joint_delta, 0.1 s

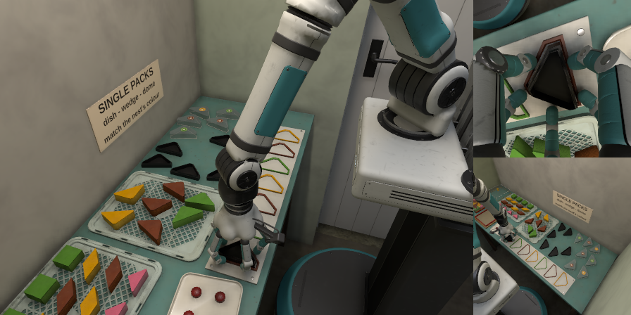R joints -44 35 120 0 25 25, 379 308 27, 0 0 -100, 95 31 0, 70, tips 0 -42 147, 40 -13 146, 26 35 146, -25 35 147, -40 -13 147. Torso joints 717. Base. Camera 234 736 662, 26 -74 -62, -94 -33 0

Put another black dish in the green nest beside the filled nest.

R500483505500513500499t500499500i500500500m499499500r500501500l500499500 B500500500
